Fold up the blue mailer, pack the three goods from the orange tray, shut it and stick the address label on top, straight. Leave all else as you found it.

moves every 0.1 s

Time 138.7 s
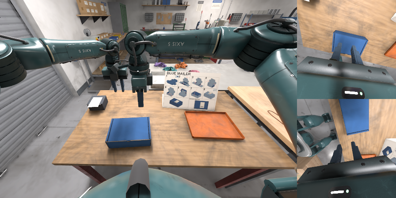C540 R493571323500599489494511599029e565515308 L462581360500600500600500506030e420519299 E496540

hold
hold
hold
hold
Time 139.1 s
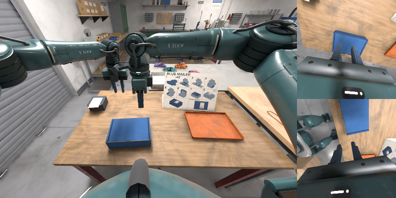C540 R493572323500599489495511599029e565515308 L462582360500600500600500506030e420520299 E496540

R485501503501513500500 L489506502500498494500
R469505507502527500500 L477513505501497487500
R459517516503539499500 L464520507501495480500
R460531524503547499500 L459523508502492476500
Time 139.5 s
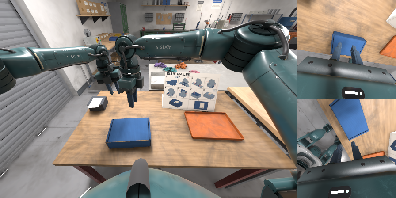C540 R482575327498600492529508595029e555516309 L453586362517598501598483510030e409525296 E496540

R471543530503551498500 L457525509503489474500
R485550533503551498500 L458525509504487474500
R495553534503551498500 L458525508506483475500
R501552533503549497500 L458524508508479476500
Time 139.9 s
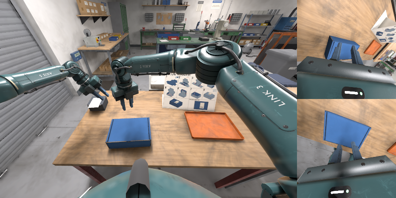C540 R474596340498600498588503548029e542526310 L434597366552584514580446526030e391541285 E496540

R503541526502540498500 L457524509510474477500
R503528518501528499500 L457525509512470477500
R503515510501514499500 L458524509515466479500
L459523509517464482500
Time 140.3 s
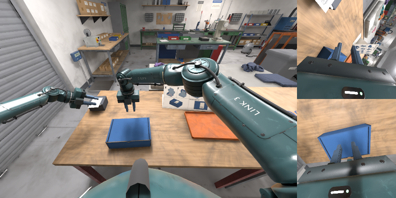C540 R475609349500600500600500506029e536534310 L415608370562558554541418541030e379555269 E496540

L467518507515469487500e489525468
R500500500500500500500 L476514505512475492500
L482511505511479495500
L483512504511480495500
